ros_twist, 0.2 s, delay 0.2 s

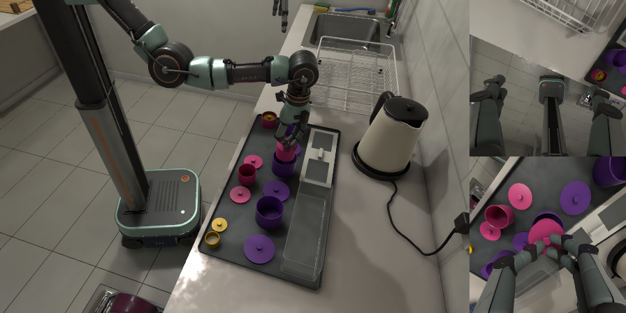R 580 -401 134, 0 0 -100, 88 48 0, 3, tips 0 -13 145, 12 10 147, -12 4 145. L 618 88 291, 0 0 -100, 0 -100 0, 126, tips 0 75 145, 12 -74 147, -12 -74 147. Base. Camera 385 -1008 726, 4 68 -73, 100 -6 0

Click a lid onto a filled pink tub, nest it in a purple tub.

right_twist: {linear: {x: 0.000, y: -0.002, z: -0.054}, angular: {x: 0.10, y: -0.04, z: 0.00}}
right_gripper: {position: 0.000}
right_thumb: {thumb_x: 0.000, thumb_y: 0.000, thumb_z: 0.000}
right_index: {index_x: 0.000, index_y: 0.000, index_z: 0.000}
right_middle: {middle_x: 0.000, middle_y: 0.000, middle_z: 0.000}
left_twist: {linear: {x: 0.000, y: 0.000, z: 0.000}, angular: {x: 0.00, y: 0.00, z: 0.00}}
left_gripper: {position: 0.126}
left_thumb: {thumb_x: 0.000, thumb_y: 0.000, thumb_z: 0.000}
left_index: {index_x: 0.000, index_y: 0.000, index_z: 0.000}
left_middle: {middle_x: 0.000, middle_y: 0.000, middle_z: 0.000}
cmd_vel: {linear: {x: 0.000, y: 0.000}, angular: {z: 0.00}}
